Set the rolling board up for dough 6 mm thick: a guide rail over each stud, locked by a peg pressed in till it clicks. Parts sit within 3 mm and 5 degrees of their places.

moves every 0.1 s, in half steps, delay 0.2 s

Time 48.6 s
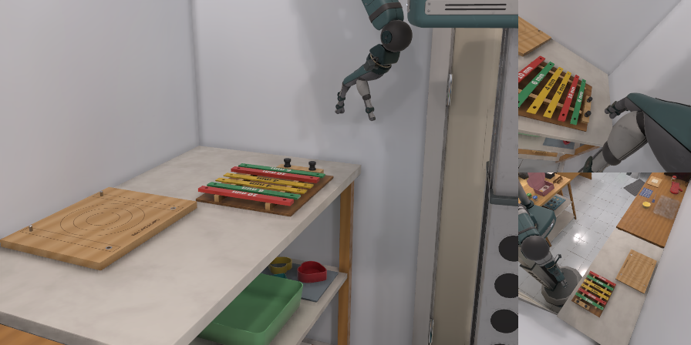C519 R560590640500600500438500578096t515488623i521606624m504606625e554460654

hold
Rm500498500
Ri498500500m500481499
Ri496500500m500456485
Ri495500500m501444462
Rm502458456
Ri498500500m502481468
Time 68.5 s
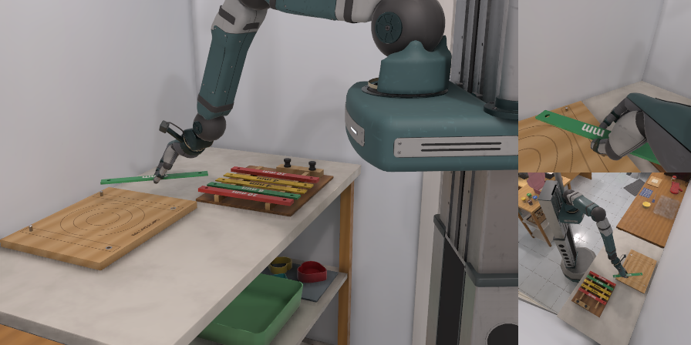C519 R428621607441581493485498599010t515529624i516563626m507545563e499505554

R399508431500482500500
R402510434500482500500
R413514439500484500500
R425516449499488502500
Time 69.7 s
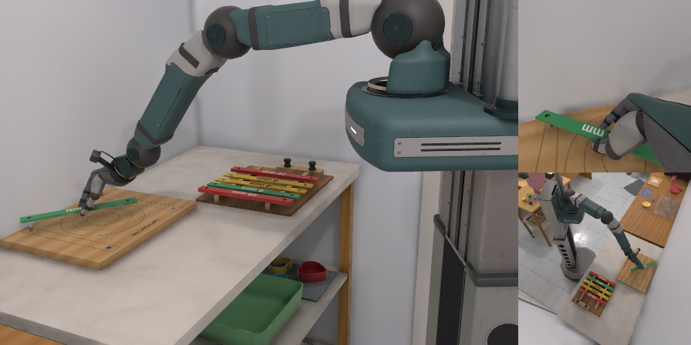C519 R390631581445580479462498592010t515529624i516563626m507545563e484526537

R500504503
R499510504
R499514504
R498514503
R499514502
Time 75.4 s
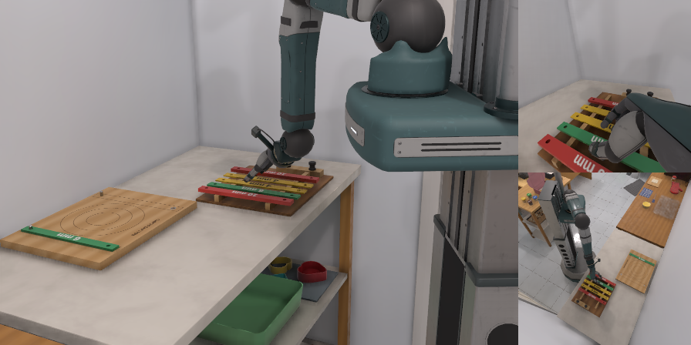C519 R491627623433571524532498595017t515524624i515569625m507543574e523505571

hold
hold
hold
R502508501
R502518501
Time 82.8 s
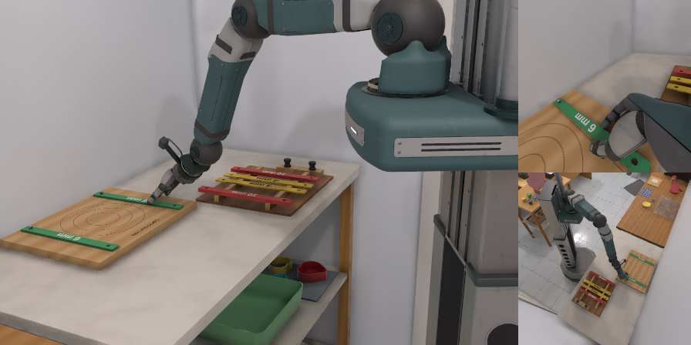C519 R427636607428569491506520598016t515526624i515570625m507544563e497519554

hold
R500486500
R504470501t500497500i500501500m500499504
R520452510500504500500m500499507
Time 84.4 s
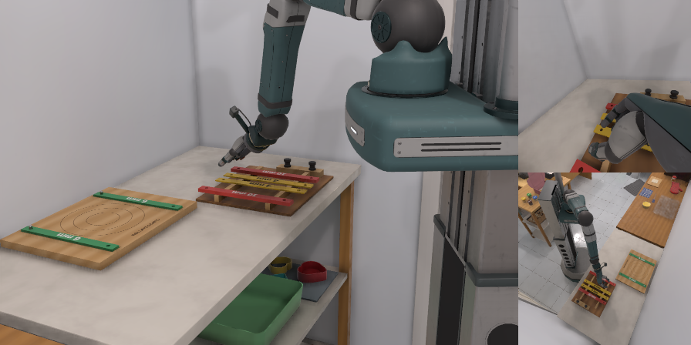C519 R476619635426564521536511593020t515523624i515571625m506543574e519502568

R607502558510520503500
R605504557510520503500
R607506555509520502500
R608506557507520501500
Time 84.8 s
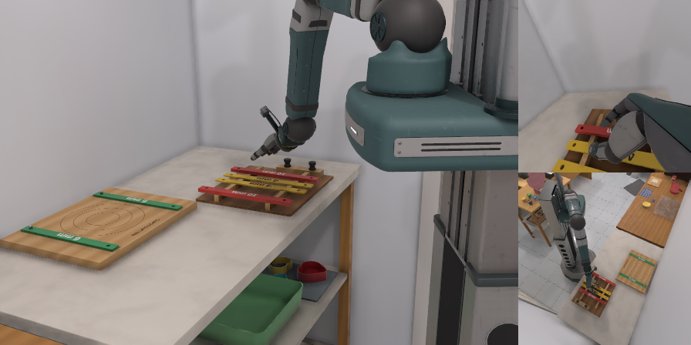C519 R498620647429561536549505587020t515523624i515571625m506543574e530505574

R608508557507520501500
R601512553507518501500
R590516547506516499500
R574520538501512498500
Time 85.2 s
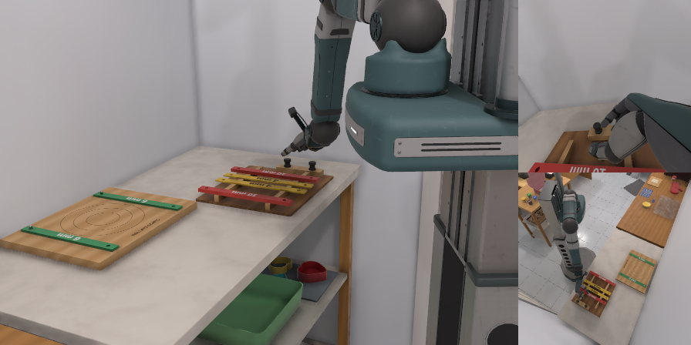C519 R520621660435558549561501579020t515523624i515571625m506543574e542510578

R557524527500510500500
R535524517500506500500
R517520508
R507514501
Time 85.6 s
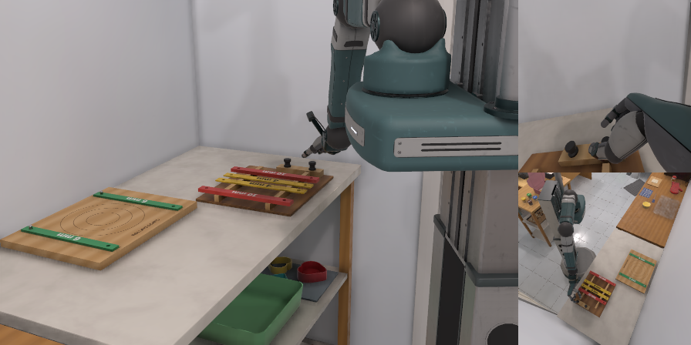C519 R533626667439557555567500574020t515523624i515571625m506543574e550517579

hold
hold
hold
R500504500
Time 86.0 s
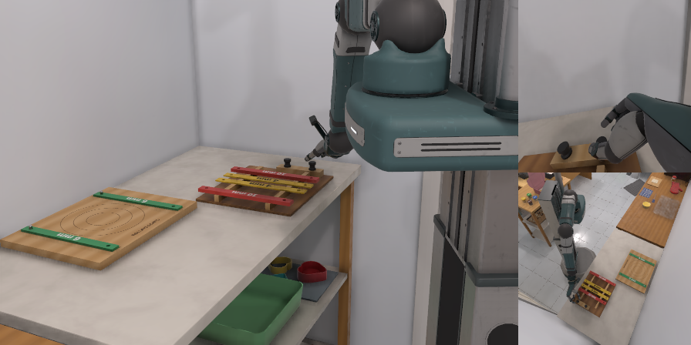C519 R535628668440557556568500573020t515523624i515571625m506543574e551521580

R500512500
R500522500
R499526502
R500526500
R500522500t500505500i500495500
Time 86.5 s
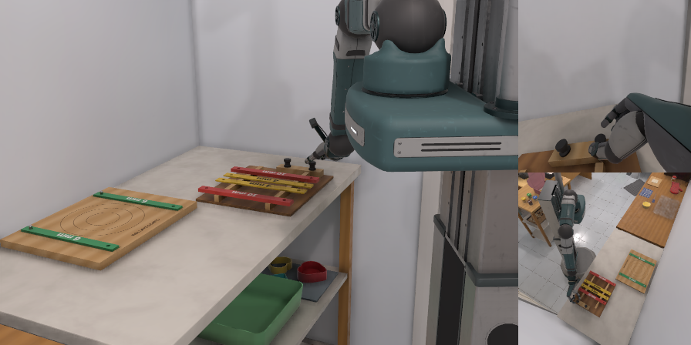C519 R535631668440557556568500573020t515523624i515571625m506543574e551523580

R501516498
R500510500t500505500i500495500
Rt500505500i500495500
Rt500504500i500495500
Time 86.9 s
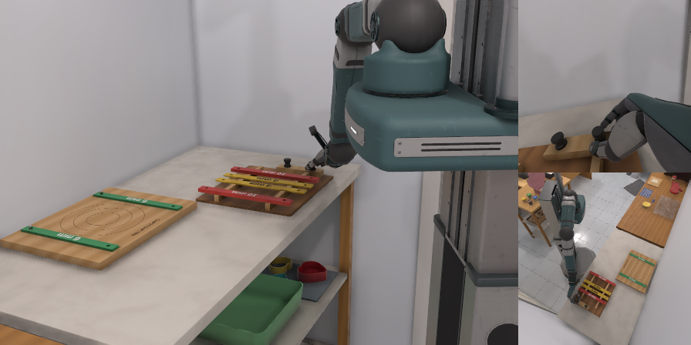C519 R535635668440557556568500574015t515526624i515568625m506543574e551528579

Rt500504500i500495500
R500502500t500504500i501494500
Rt499500500i501494500
Rt500502499i500498499
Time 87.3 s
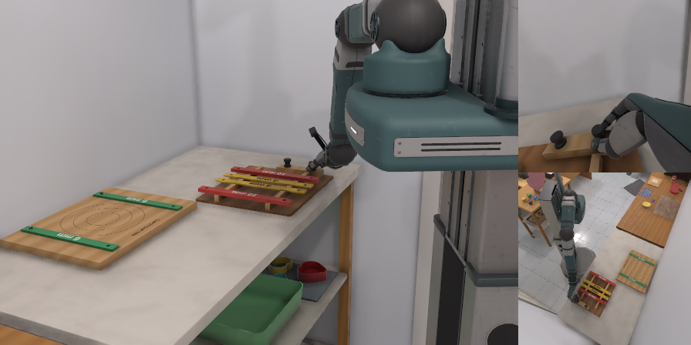C519 R535636668440557556568500574008t515530625i515563626m506543574e551529579

Rt501509497i501493497m500500499
Rm500500497
R501498498t500509498
R503486500t500509498m500500497
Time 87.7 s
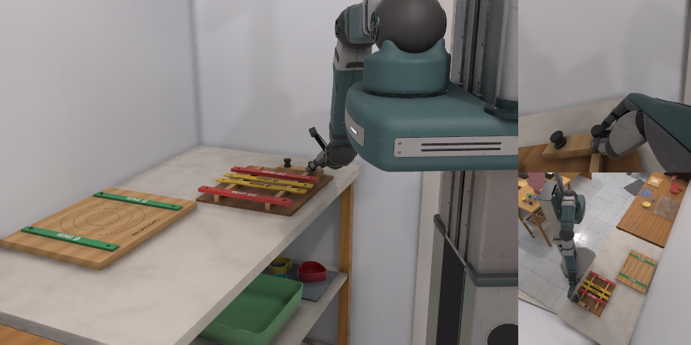C519 R534636668440557556568500574006t516530624i516560625m506544574e551529579

R500470500i500493498m500500497
R489450494500498500500i501493498m500500497
R475436483500496500500
R446440463500490500500t501509498i501492498m500500497
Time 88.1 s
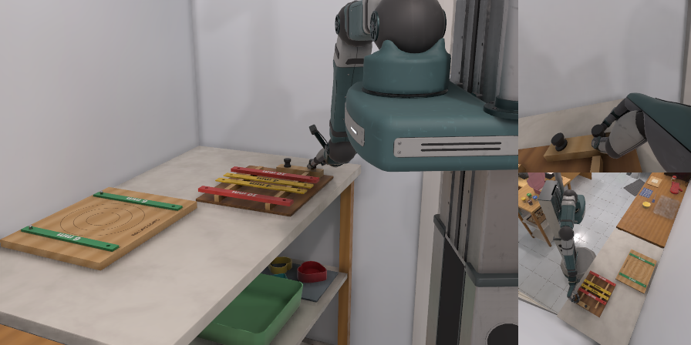C519 R535633668440557556568500573004t515532624i516560625m506544570e551526579

R416454442500484500500m500500497
R399470431500482500500t501510497i501490497m500500497
R393482426500480500500t501512496i502488496m500500497
R389490424500478500500t501514495i502487495m500500497
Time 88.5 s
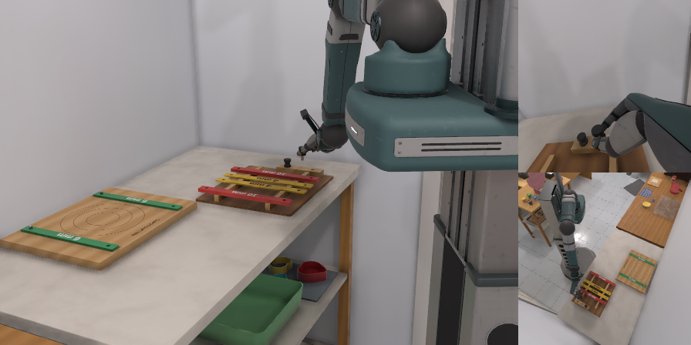C519 R524622660436557552563500578004t515533624i516560625m506544567e546512578

R388494425500478500500t502515495i503485494
R388498425499478502500t502516494i503483493m500501498
R388498425499476502500t501514495i502486495
R389500424500476500500t501516494i502485494
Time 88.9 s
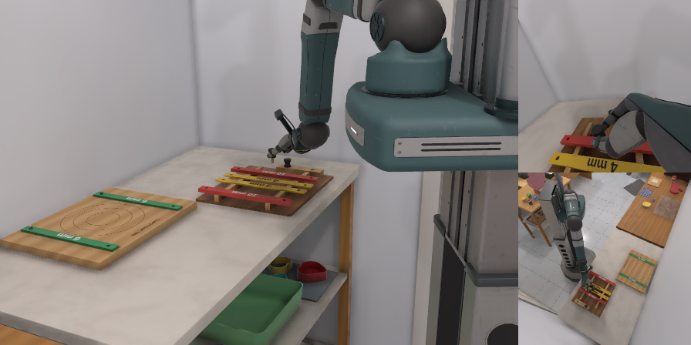C519 R502619644429558541550500586003t515533624i516559625m506544564e533506575

R389502424500476500500t502517494i503484494
R389504424500476500500t501514495i502487495
R389504424500474500500t502512496i502488496
R391508425500476500500t501507498i501494498
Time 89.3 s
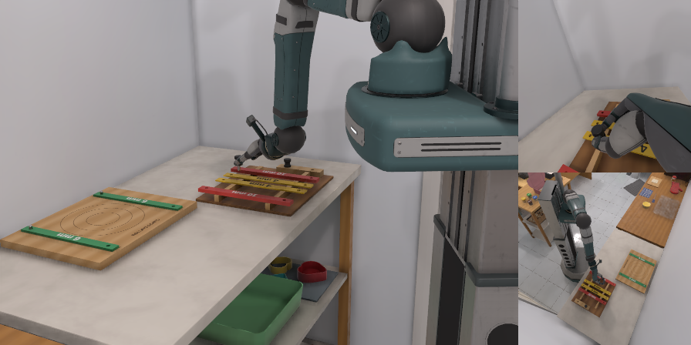C519 R480619628423558528535500594003t515533624i516559625m506545563e520505569

R393510426499476502500t501509498i501492498
R403516432499478502500t501508498i501493498
R416520442502480501500t501507498
R434528454500486500500t501509498i502491497
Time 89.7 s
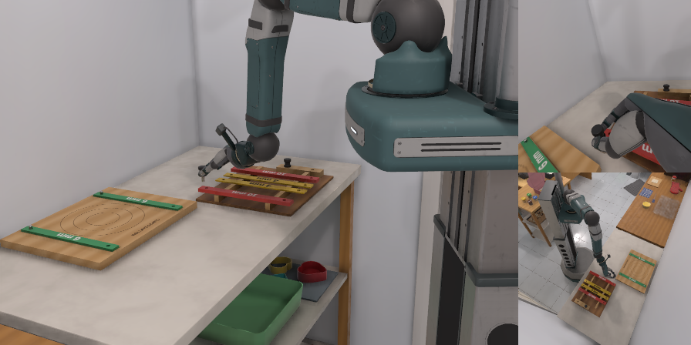C519 R457620612419558514518500598004t516533624i516559625m506545563e507506561

R455532467500490500500t501508498i501492497
R475530480500494500500t501507498i501493498
R489524491
R497514498
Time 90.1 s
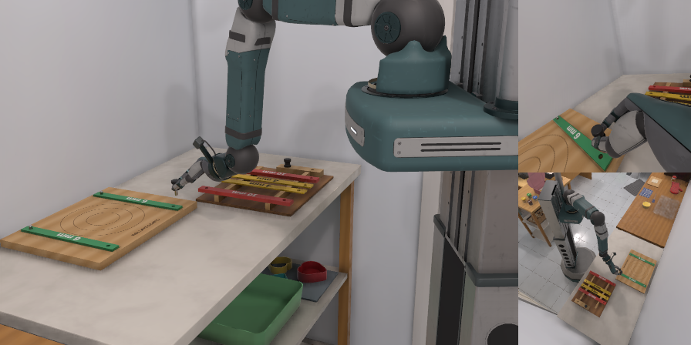C519 R443626602418557505507500600004t516533624i516559625m506545563e499512556

hold
hold
hold
R502504501
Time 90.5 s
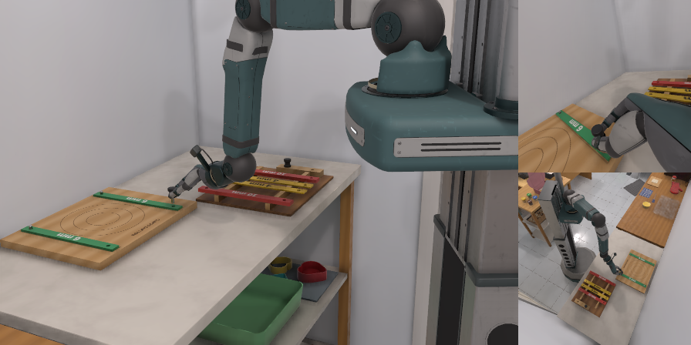C519 R442629600418557504505500600004t516533624i516560625m506545563e499516556

R502508501
R502510501
R500508500
R500508500
R500510500
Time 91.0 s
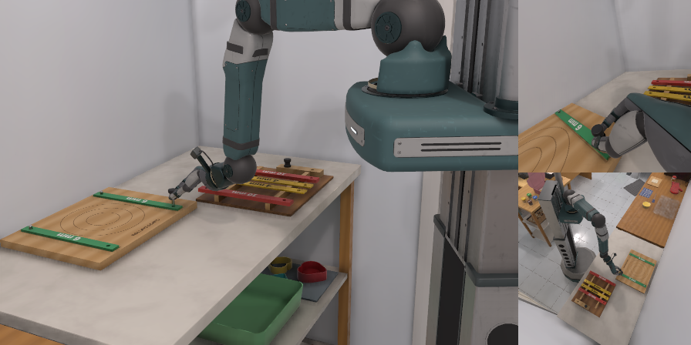C519 R442631601418557505506500600004t516533624i516560625m506545563e499517556

R500512500
R500512500
R500508500
R500506500t499508498i501490497
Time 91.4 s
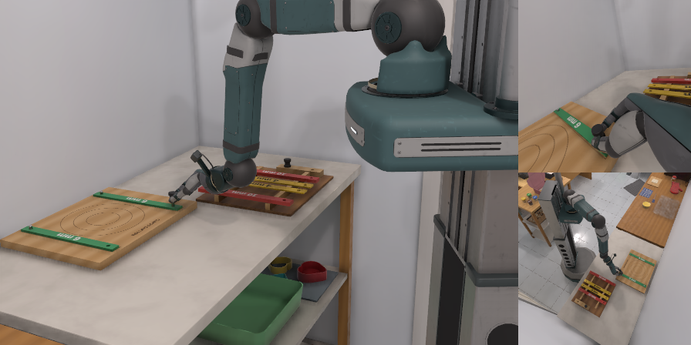C519 R442633601418557505506500600004t516533624i516560625m506545563e499519556

Rt499510497i502489496
Rt499512496i502487495
Rt500517494i503483493
R498510499t500526490i504476489m500500501
